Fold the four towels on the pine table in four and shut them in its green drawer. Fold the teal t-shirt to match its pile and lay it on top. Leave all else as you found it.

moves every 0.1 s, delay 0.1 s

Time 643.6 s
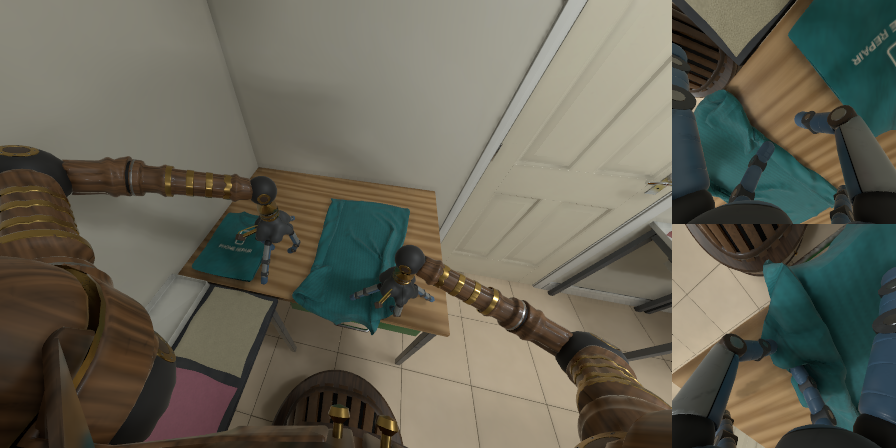C549 R549704332501600500503500600033t500475679i646500657m500527679r356500659e633637271 L446674371500600499402500520050t500535679i646500658m500465679r356500660e360561330 E511549

Rt500505500m500495500
Rt500505500m500494500
Rt500506500m500494500
Rt500506500m500494500
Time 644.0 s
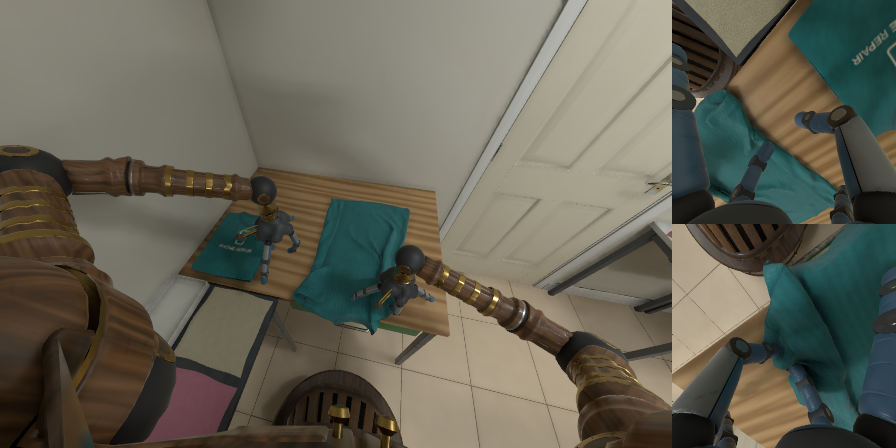C549 R549704332501600500503500600021t500481679i646500657m500521679r356500659e633637271 L446674371500600499402500520050t500535679i646500658m500465679r356500660e360561330 E511549

Rt500506499m500494499
Rt500506499m500493499
Rt500506499m500494499
Rt500505500m500494500
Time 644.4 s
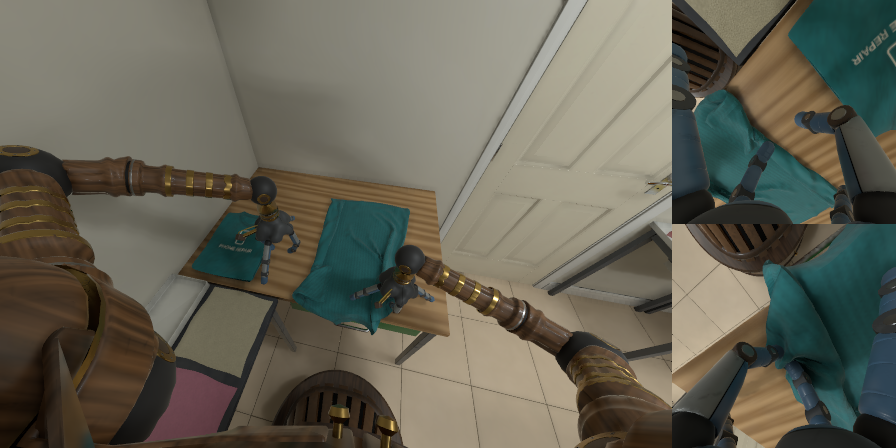C549 R549704332501600500503500600008t500488679i646500657m500515679r356500659e633637271 L446674371500600499402500520050t500535679i646500658m500465679r356500660e360561330 E511549

Rt500505500m500494499
Rt500505500m500493499
Rt500506499m500492498
Rt500504498m500495497
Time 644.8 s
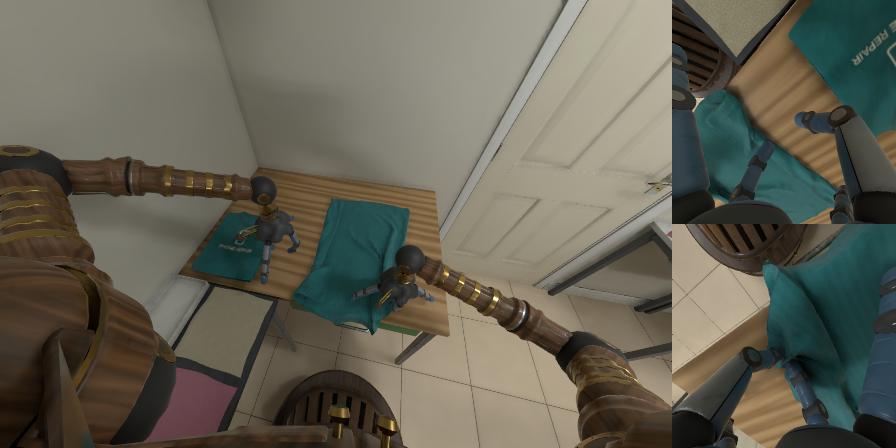C549 R549704332500600500503500600004t500490681i646500657m500513681r356500659e633637271 L446674371500600499402500520050t500535679i646500658m500465679r356500660e360561330 E511549

Rt500510494i497500503m500485492r500500499
Rt500516490i493500506m500477486r504500503
Rt500520489i492500506m500472483r507500506
Rt500519489i492500506r507500505
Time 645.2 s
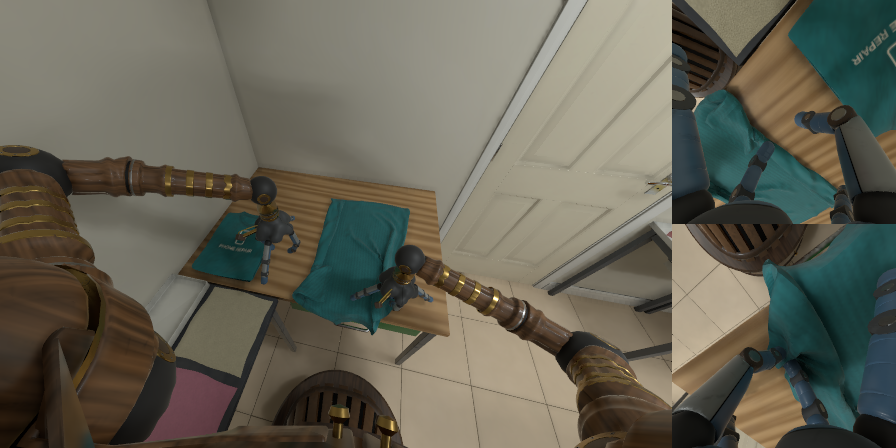C549 R549704332501600500503500600002t500491680i640500662m500512681r363500665e633637271 L446674371500600499402500520050t500535679i646500658m500465679r356500660e360561330 E511549

Ri492500506r506500504
Ri492500505r505500503
Ri492500505r508500505
Ri492500505r508500505
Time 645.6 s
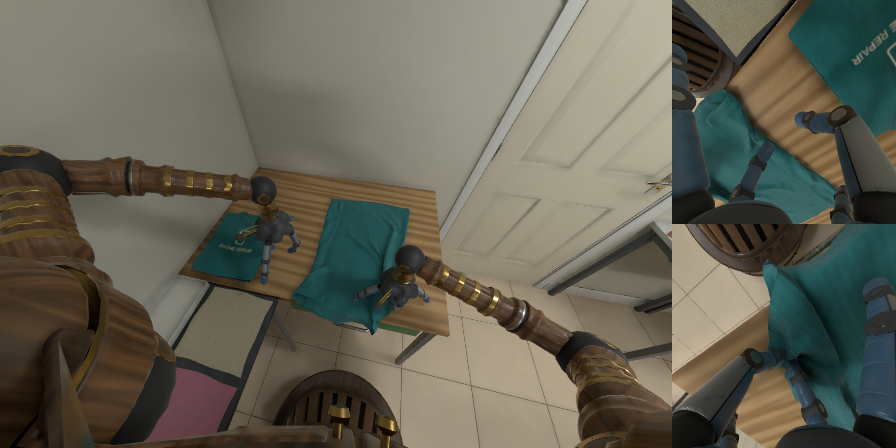C549 R549704332501600500503500600002t500491680i630500669m500513681r370500670e633637271 L446674371500600499402500520050t500535679i646500658m500465679r356500660e360561330 E511549

Ri492500505r508500505
Ri492500505r506500503
Ri491500504
Ri493500503r503500501
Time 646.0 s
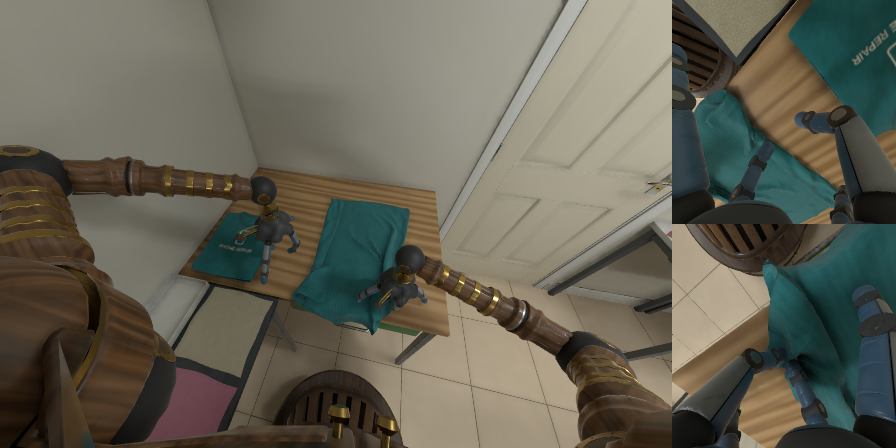C549 R549704332501600500503500600002t500491680i621500675m500513681r379500675e633637271 L446674371500600499402500520050t500535679i646500658m500465679r356500660e360561330 E511549

R502498499i494500503r503500501
R505495499r504500502
R509491500r504500502
R512486500
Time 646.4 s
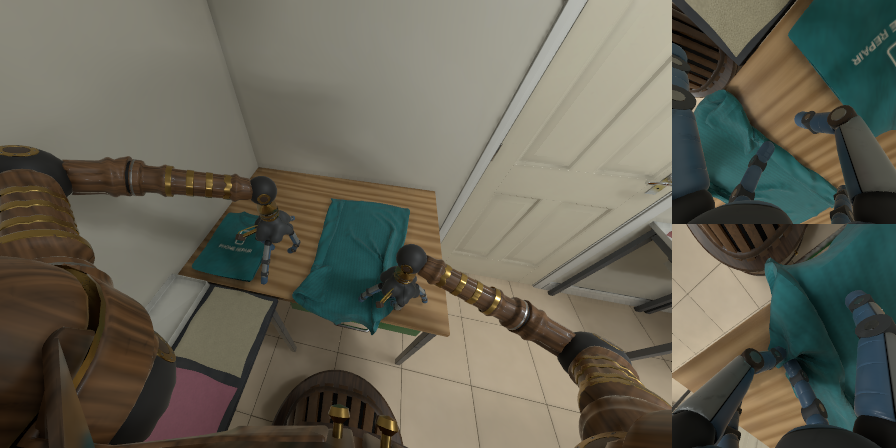C549 R551702333501600500503500600002t500491680i616500677m500513681r383500677e635636271 L446674371500600499402500520050t500535679i646500658m500465679r356500660e360561330 E511549

R514485499
R516486500
R518489501e512489496
R519492501500498500500
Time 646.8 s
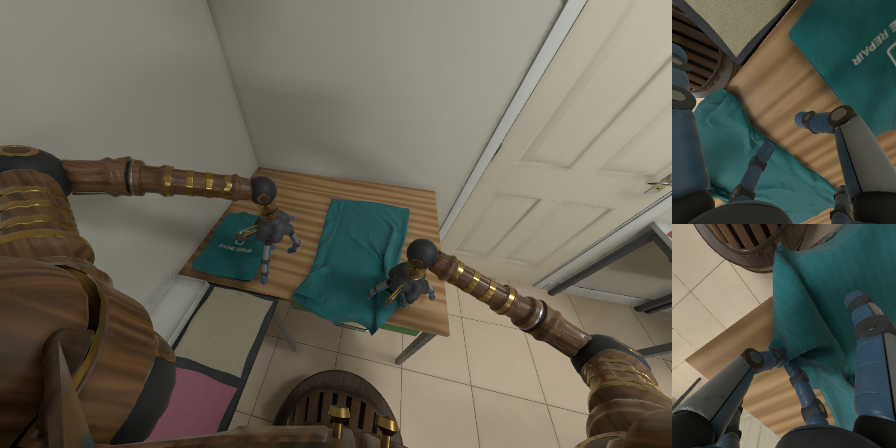C549 R558696333500600500503500600002t500491680i615500677m500513681r384500677e639632268 L446674371500600499402500520050t500535679i646500658m500465679r356500660e359561330 E511549

R519494501500497500500
R521496501500498500500
R521498501500498500500
R522498502500497500500
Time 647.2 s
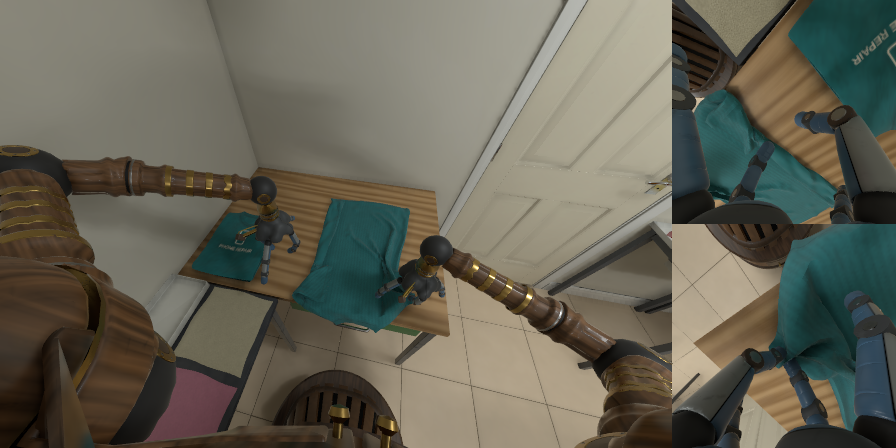C549 R567694334500600500499500600002t500491680i615500677m499513681r384500677e644628264 L446674371500600499402500520050t500535679i646500658m500465679r356500660e359561330 E511549

R522498502500497500500
R521499501500497500500
R521501501500497500500
R521502501500497500500
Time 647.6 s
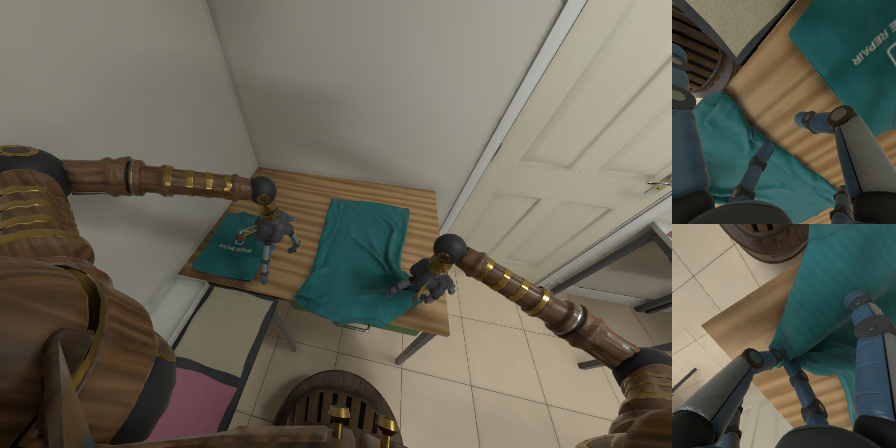C549 R576694335500600500494500600002t500491680i615500677m499513681r384500677e648625259 L446674371500600499402500520050t500535679i646500658m500465679r356500660e359561330 E511549

R521503500500497500500e509490493
R521505500500497500500
R521505500500497499500
R520506500500497500500
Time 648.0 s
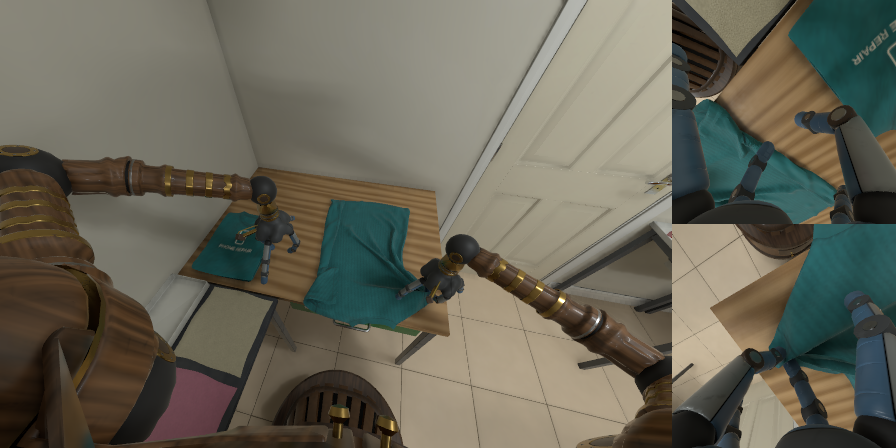C549 R585696335500600500489501599002t500491680i615500677m499513681r384500677e652621255 L446674371500600499402500520050t500535679i646500658m500465679r356500660e359561330 E511549

R518505500500497500500
R514504500
R509502499501499500500
hold
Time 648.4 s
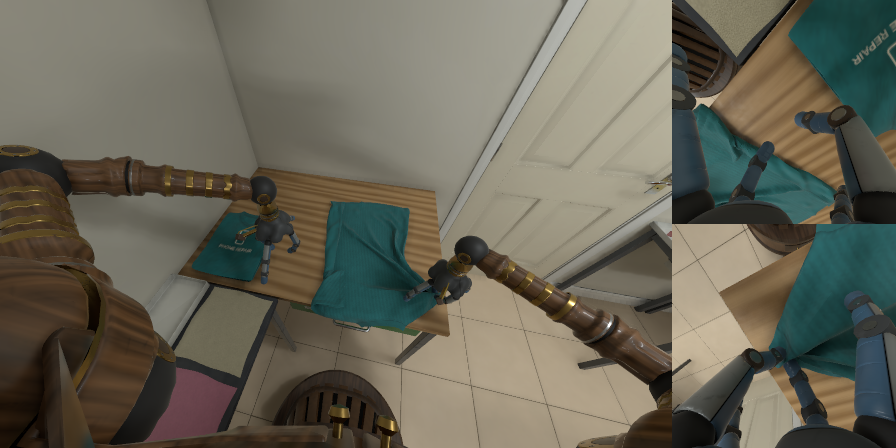C549 R592699336500600500486500599002t500491680i615500677m499513681r384500677e653620252 L445674371500600499402500520050t500535679i646500658m500465679r356500660e359561330 E511549

hold
hold
hold
hold
R498493504 L502496502501497498500
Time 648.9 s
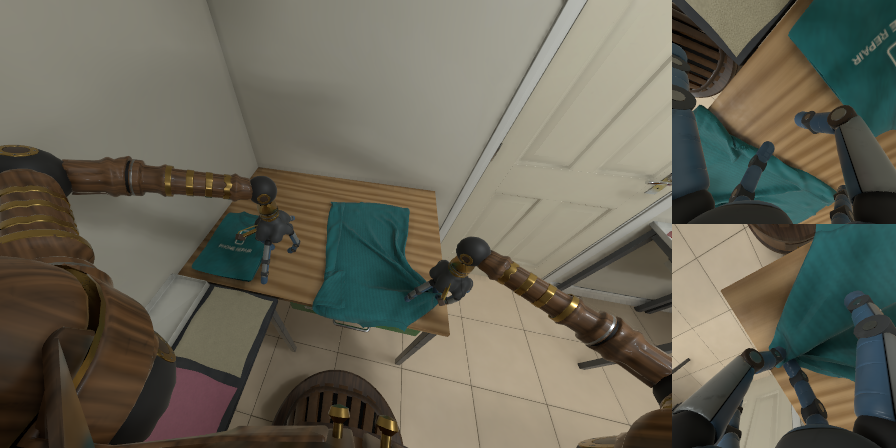C549 R592699336500600500486500599002t500491680i615500677m499513681r384500677e654620252 L446674371500600499402500520050t500535679i646500658m500465679r356500660e359561330 E511549

R497485509502500499500 L505493505503493496500
R495477514503500499500 L507489509504490495500
R493471518504500499500 L509487511504488494500e496500496
R492469519504499499500 L510486513504486493500
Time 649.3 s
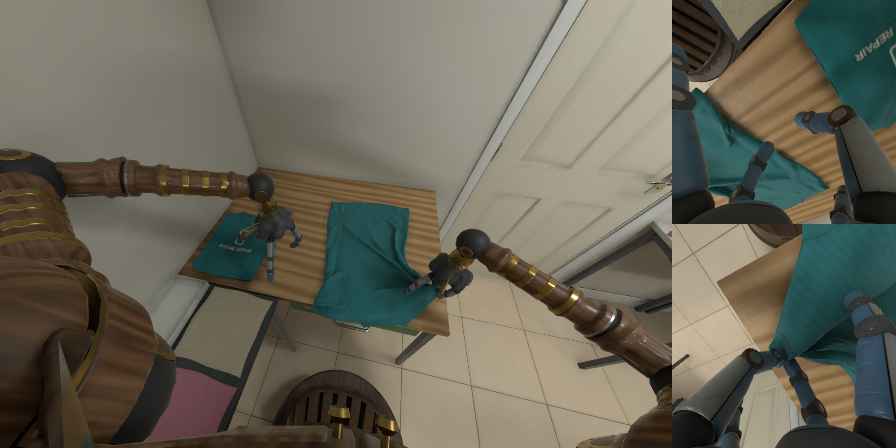C549 R590689342501600504486496599002t500491680i615500677m499513681r384500677e654617257 L449669375507600505400507506050t500535679i646500658m500465679r356500660e357561328 E511549

R492470519505500499500e500488520 L510486513505486492500
R493469520505500499500 L510486512505486492500
R493468520505500499500 L510486511504486492500
R493469519505500499500 L511486511504487492500
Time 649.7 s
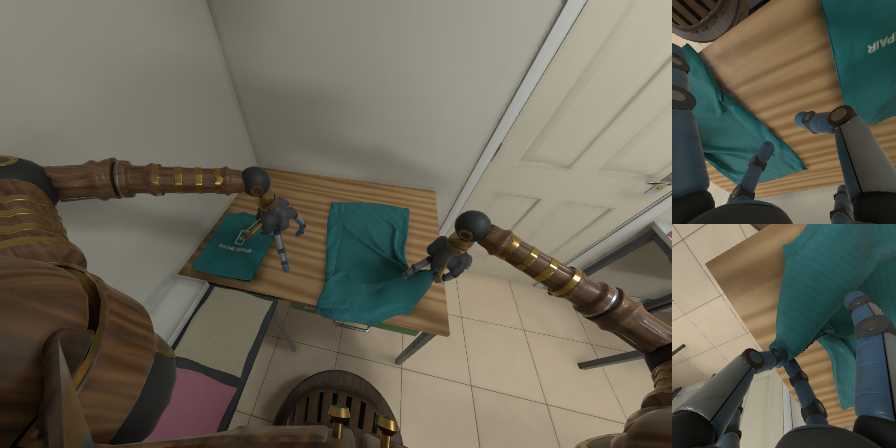C549 R587676351503599511485489598002t500491680i615500677m499513681r384500677e654612265 L454663381516598513403518485050t500535679i646500658m500465679r356500660e354564324 E511549

R494469518505500499500m501472482 L511487509503487491500
R495468518505500500500e499485518 L511488507502488490500
R496468517505500500500 L511490506501488489500
R496467517505500499500 L512490505501488489500e494514492
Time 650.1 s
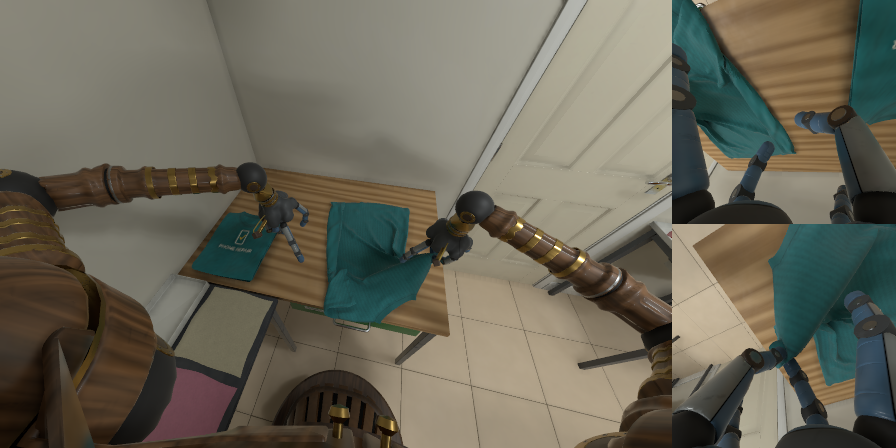C549 R584662360504598518485483597002t500491680i615500677m499513681r384500677e653606272 L459658385527594520411532468050t500535679i646500658m500465679r356500660e351569321 E511549

R496468516505500499500 L512490504500488489500
R496468517505500499500 L512490504500489489500
R496468517505500499500 L513490505501488489500
R496467517505499499500e498481516 L512490505501488489500
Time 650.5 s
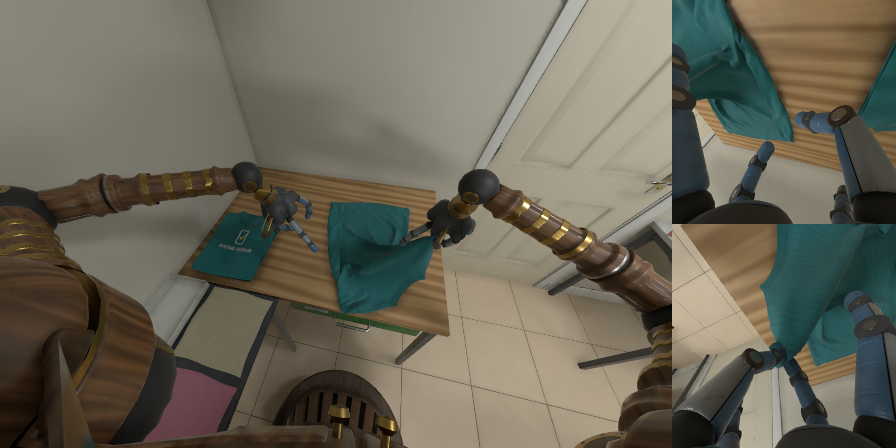C549 R582648368506597525485476596002t500491680i615500677m499513681r384500677e653599279 L465654388538589526425546452050t500535679i646500658m500465679r356500660e349575317 E511549

R497467516506500499500e498481514 L512489504501488488500
R496468516506500499500e497484514 L512489503501488488500
R496468516505500499500e496484515 L512490503500488489500
R496468517505500499500e496483515 L513491504500489489500
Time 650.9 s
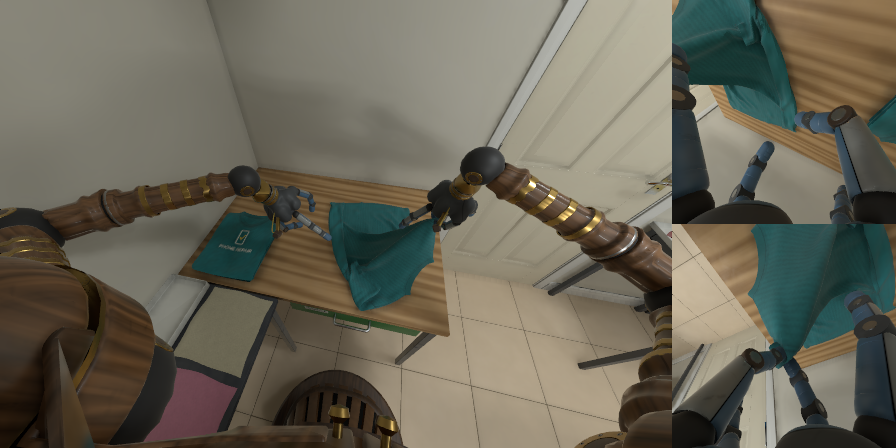C549 R581634376507594532484469594002t500492680i615500677m499513681r384500677e652592286 L470650390547582534444557440050t500535679i646500658m500465679r356500660e348585313 E511549

R497467517505500499500e496483514 L513490505501489489500
R497467516505500499500e495484514 L513490504501488489500
R497467516506500499500e495483513 L513490503500488488500
R497467515506500499500e495483512 L512490503499490487500
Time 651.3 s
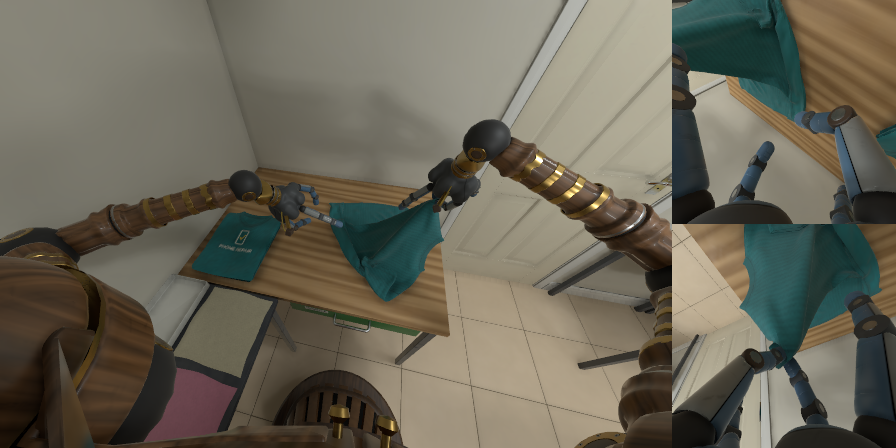C549 R579620384509592539484462591002t500492680i615500677m499513681r384500677e650584291 L476645393553573543466564431050t500535679i646500658m500465679r356500660e349597309 E511549

R497465514505500499500e495482512 L512489503499492487500
R498465513505500499500e495482511 L513490502498493486500
R498464513505500499500e495480511 L513490502497494485500
R499464513504500499500e494480511 L512490502496495485500
